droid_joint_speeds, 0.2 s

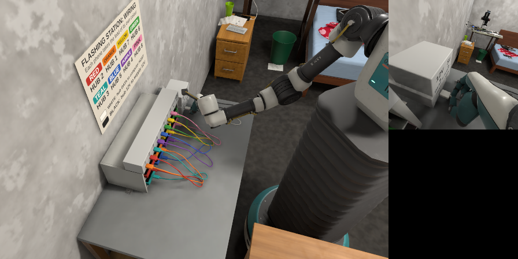R joints 17 17 59 -29 -81 139, 426 -522 813, 34 -28 -90, -63 -77 0, 0, tips 17 38 105, 19 52 109, 7 45 63, -10 43 56, -22 41 51. Torso joints 438. Base. Camera 779 344 1768, -25 -60 -76, -92 39 0

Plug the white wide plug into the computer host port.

[0.03, 0.01, -0.04, 0.01, 0.02, 0.00, 1.00, 0.000, 0.000, 0.000, 0.000, 0.000, 0.000, 0.000, 0.000, 0.000, 0.000, 0.000, 0.000, 0.000, 0.000, 0.000, 0.000, 0.000, 0.000, 0.00]
